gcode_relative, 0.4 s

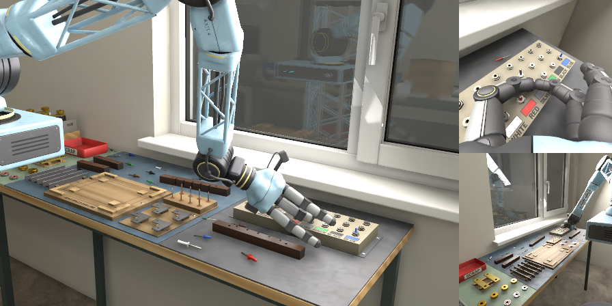R 561 -526 50, 49 -71 -50, -81 -59 5, 0, tips 0 -13 158, 30 94 176, 0 7 160, -30 94 176. Camera -449 -945 509, 80 53 -27, 55 -83 2

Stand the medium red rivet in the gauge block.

G91 G1 X-0.6 Y0.5 Z3.8 A0.0 B0.0 C0.0 S14.9
M100 (thumb) 0.0 -6.5 0.0
M100 (index) 0.0 23.3 -14.3
M100 (middle) 0.0 10.1 0.1
M100 (ring) 0.0 19.6 -11.5
